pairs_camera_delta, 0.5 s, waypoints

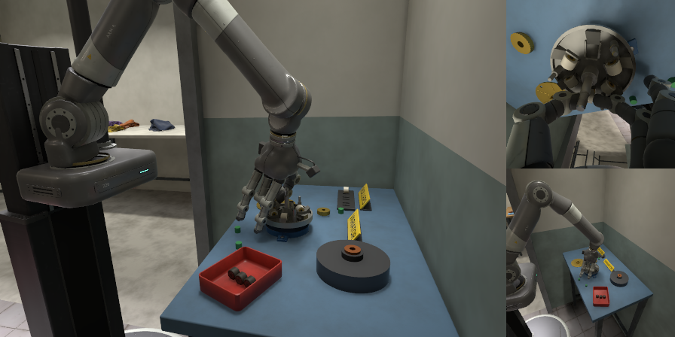R 58 89 814, -5 85 52, -69 35 -63, 7, tips 0 -17 158, 30 95 176, 0 14 161, -30 95 176. Base. Camera 361, -4 -96 -26

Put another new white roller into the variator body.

position x=+2 y=+2 z=+2 rotation rx=-7.1 ry=-1.4 rz=+6.3 grip=-7 thumb thumb_x=+0 thumb_y=+8 thumb_z=-4 index index_x=+0 index_y=+0 index_z=+0 middle middle_x=+0 middle_y=-12 middle_z=-7 ring ring_x=+0 ring_y=+0 ring_z=+0 | base forward=+0 left=+0 turn_left=+0.0
